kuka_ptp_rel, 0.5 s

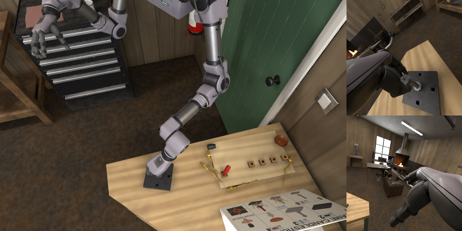R joints 16 5 135 38 -89 11, 503 -147 487, 22 52 -83, 88 26 40, 96, tips 15 -12 123, 26 105 124, 5 106 125, -16 106 122, -40 102 103. L joints 1 23 88 35 -55 -21, 475 392 124, -1 1 -100, -96 28 2, 23, tips 16 -27 124, 22 -66 125, 5 -65 125, -12 -43 56, -28 -40 51. Torso joints 710. Base. Camera 633 677 1100, -35 -38 -85, -72 70 -1

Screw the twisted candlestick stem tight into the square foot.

R: PTP_REL {A1 -0.04, A2 -0.08, A3 0.03, A4 -0.05, A5 -0.03, A6 -0.03}
L: PTP_REL {A1 19.61, A2 2.16, A3 -24.68, A4 22.34, A5 -30.05, A6 -64.10}
L: GRIP(7.2)
L: SET_thumb({thumb_x 0.0, thumb_y -1.7, thumb_z -1.0})
L: SET_index({index_x 0.0, index_y 1.0, index_z -0.8})
L: SET_middle({middle_x 0.0, middle_y 1.1, middle_z -0.8})
